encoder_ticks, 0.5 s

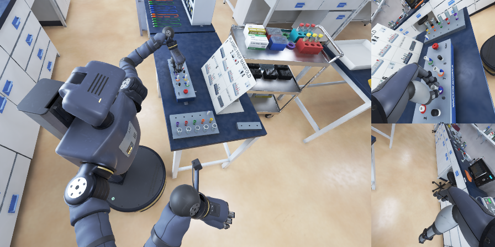R joints 105 53 -70 118 79 -98 62, 485 -200 1035, 0 0 -100, 100 0 0, 96, tips 15 -12 123, 21 106 124, 4 106 125, -13 107 122, -28 104 102. L joints -54 52 88 98 107 -103 -59, 208 593 883, 0 0 -100, -79 62 0, 5, tips 15 -36 124, 24 -56 126, 6 -57 126, -10 -43 56, -22 -42 51. Torso joints 542. Base. Camera 349 -263 1663, -1 51 -86, 98 17 9
3239,2654,1250,3396,2948,937,2756,96,15,-12,123,21,106,124,4,106,125,-13,107,122,-28,104,102,1433,2641,3055,3165,3261,872,1375,5,15,-36,124,24,-56,126,6,-57,126,-10,-43,56,-22,-42,51,542,0,0,2048

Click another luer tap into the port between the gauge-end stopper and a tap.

3237,2655,1249,3397,2947,938,2757,96,15,-12,123,21,106,124,4,106,125,-13,107,122,-28,104,102,1420,2661,3087,3158,3276,854,1394,28,15,-25,124,24,-69,126,6,-68,125,-10,-42,60,-21,-39,55,543,0,0,2048
